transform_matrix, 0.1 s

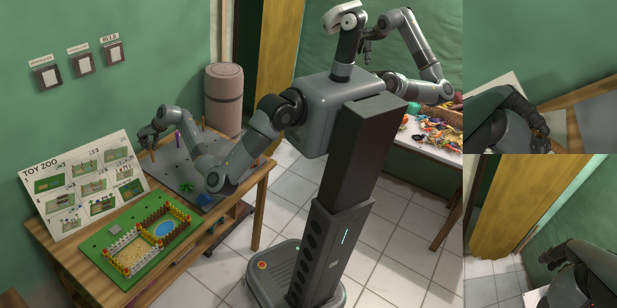R 359 -451 485, 0 -1 -100, 92 -39 0, 96, tips 17 -13 122, 29 106 123, 6 107 125, -18 107 121. L 481 536 212, 0 1 -100, -72 -70 0, 3, tips 17 -37 123, 24 -55 124, 6 -59 125, -13 -42 57. Base. Camera -659 782 1107, 67 -38 -64, -47 -88 3
right matrix: 0.387 0.922 -0.001 0.359 0.922 -0.387 -0.007 -0.451 -0.006 0.002 -1.000 0.485; gripper: 0.096; thumb: 0.017 -0.013 0.122; index: 0.029 0.106 0.123; middle: 0.006 0.107 0.125; ring: -0.018 0.107 0.121
left matrix: 0.699 -0.715 -0.005 0.481 -0.715 -0.699 0.010 0.536 -0.011 -0.004 -1.000 0.212; gripper: 0.003; thumb: 0.017 -0.037 0.123; index: 0.024 -0.055 0.124; middle: 0.006 -0.059 0.125; ring: -0.013 -0.042 0.057
base: 0.000 0.000 0.000

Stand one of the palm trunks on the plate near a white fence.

right matrix: 0.387 0.922 0.000 0.360 0.922 -0.387 -0.007 -0.451 -0.007 0.002 -1.000 0.485
left matrix: 0.730 -0.684 -0.005 0.448 -0.684 -0.730 0.010 0.578 -0.011 -0.004 -1.000 0.212; gripper: 0.000; thumb: 0.019 -0.054 0.117; index: 0.023 -0.047 0.121; middle: 0.006 -0.049 0.121; ring: -0.013 -0.041 0.057
